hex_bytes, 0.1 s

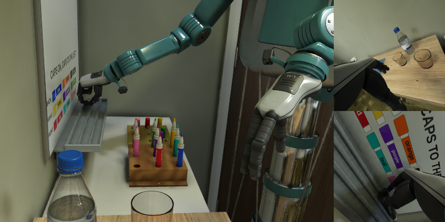R -267 316 1063, -27 89 38, -96 -24 -12, 6, tips 15 31 124, 16 60 126, 6 45 63. L 174 210 456, 0 100 0, 67 0 75, 96, tips 15 12 123, 21 -106 124, 4 -106 125. Base. Camera 466, 2 30 95, 100 -6 0

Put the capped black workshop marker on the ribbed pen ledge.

8037FB813800800800FFF800800800800800800800800800800800800800800800000800800800800800800800800800800800800
